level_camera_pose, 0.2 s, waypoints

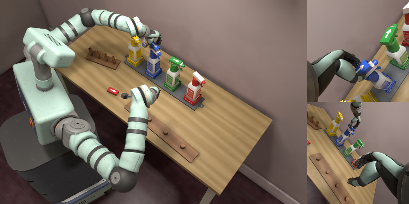R -2 1079 661, 0 100 0, 49 0 87, 40, tips 12 13 105, 20 65 106, 6 66 105. L 10 1140 1028, 2 100 1, -80 2 -60, 23, tips 13 -22 104, 19 -57 105, 5 -57 105. Base. Camera 1385, 0 85 52, 100 0 0
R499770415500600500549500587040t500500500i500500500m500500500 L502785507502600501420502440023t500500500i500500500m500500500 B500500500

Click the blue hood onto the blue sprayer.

R499770415500600500549500587041 L502787507502600501420502440008t500491498i499505499m500505498
